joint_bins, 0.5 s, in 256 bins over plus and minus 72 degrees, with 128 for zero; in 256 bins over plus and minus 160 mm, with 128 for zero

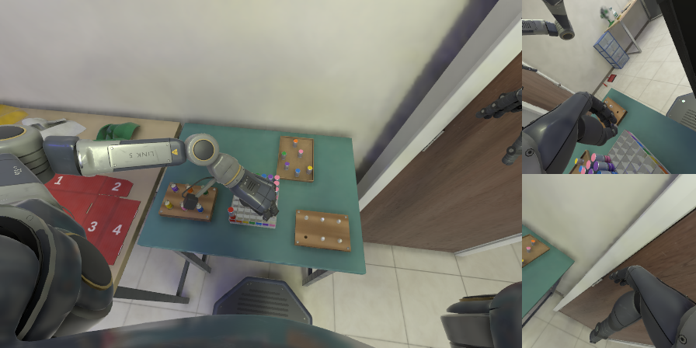R joints 82 74 -55 101 72 -90 8, 452 -421 1210, 0 0 -100, 100 0 0, 96, tips 15 -12 123, 21 106 124, 4 106 125, -13 107 122, -28 104 102. L joints 48 73 -113 105 -66 45 103, 319 26 991, 1 -21 -98, 39 90 -19, 2, tips 16 -38 125, 23 -55 126, 7 -54 126, -10 -40 60, -21 -39 54. Torso joints 710. Base. Head 7 59. Camera 101 6 1555, 51 6 -86, 12 -99 0

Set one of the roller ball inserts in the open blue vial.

128 128 128 128 128 128 128 255 128 128 128 128 128 128 128 128 128 128 128 128 128 128 128 180 118 126 118 152 153 90 0 128 128 128 128 129 128 128 129 127 128 128 127 128 127 126 128 128 128 128 128 128
